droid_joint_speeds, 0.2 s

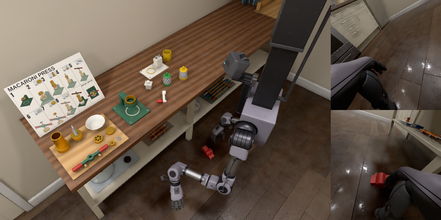R joints -28 3 104 35 -66 -45, 198 -189 141, -31 11 -94, 74 66 -16, 64, tips 15 8 124, 24 86 125, 5 86 125, -11 40 66, -27 38 60. L joints -4 20 95 -12 -108 119, 321 497 283, 3 1 -100, 53 -85 0, 96, tips 15 12 123, 26 -105 124, 5 -106 125, -16 -106 122, -40 -102 103. Torso joints 51. Base. Camera 74 1025 1854, 31 -59 -75, -90 -43 -3

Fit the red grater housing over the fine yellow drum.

[0.71, -0.20, -0.64, 0.13, -0.33, -0.67, 0.34, 0.000, 0.000, 0.000, 0.000, 0.000, 0.000, 0.000, 0.000, 0.000, 0.000, 0.000, 0.000, 0.000, 0.000, 0.000, 0.00, 0.00, 0.00, 0.00, 0.00, 0.00, 0.00, 0.000, 0.000, 0.000, 0.000, 0.000, 0.000, 0.000, 0.000, 0.000, 0.000, 0.000, 0.000, 0.000, 0.000, 0.000, 0.000, 0.000, 0.000, 0.00]
